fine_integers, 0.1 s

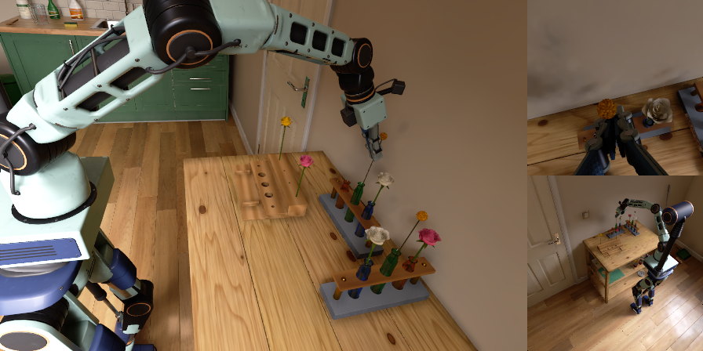R 782 38 1117, 51 1 -86, 5 -100 2, 1. Base. Camera 319 -539 1491, 22 78 -58, 97 -21 9
78194,3773,111676,30239,790,8368,123,0,0,0

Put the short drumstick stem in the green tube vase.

78090,3763,109618,30249,787,8356,0,-2,-16,0
